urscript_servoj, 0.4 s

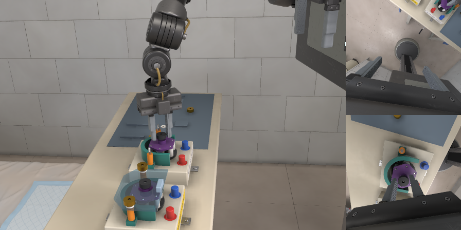R joints 105 0 -126 82 -56 19 74, 563 -57 109, 0 0 -100, -99 -16 0, 33. L joints 144 27 -83 144 -59 51 -135, 255 142 403, 0 0 -100, 0 -100 0, 110. Torso joints 827. Base. Camera 684 932 623, -14 -90 -42, -98 18 -4
servoj([1.8246, 0.0006, -2.2043, 1.4240, -0.9745, 0.3352, 1.2843]) # right
rq_move(179) # right
servoj([2.5073, 0.4712, -1.4466, 2.5097, -1.0355, 0.8887, -2.3578]) # left
rq_move(0) # left
set_torso([0.827])
set_base([0.000, 0.000, 0.0000])

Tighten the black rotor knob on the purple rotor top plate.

servoj([1.8321, -0.0081, -2.2283, 1.4254, -0.9473, 0.3466, 0.3766]) # right
servoj([2.5043, 0.4700, -1.4472, 2.5134, -1.0337, 0.8833, -2.3539]) # left
set_torso([0.829])
set_base([0.000, 0.000, -0.0002])
